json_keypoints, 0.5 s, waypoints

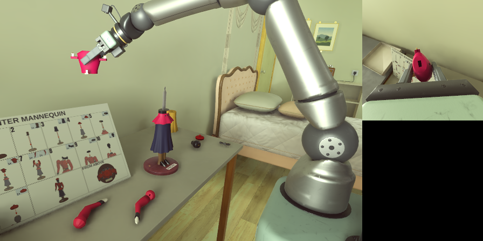R 742 131 433, 69 37 -63, 47 -88 0, 47. Base. Camera 74 651 487, 49 -82 -29, -85 -52 7
{"arm": {"points": [659.2, 87.2, 507.8, 726.0, 160.9, 432.7, 757.5, 101.6, 432.6]}, "base": [0.0, 0.0, 0.000]}

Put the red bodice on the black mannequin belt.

{"arm": {"points": [636.9, 95.6, 502.7, 726.6, 136.8, 427.2, 732.8, 72.7, 427.2]}, "base": [0.0, -0.1, 0.000]}
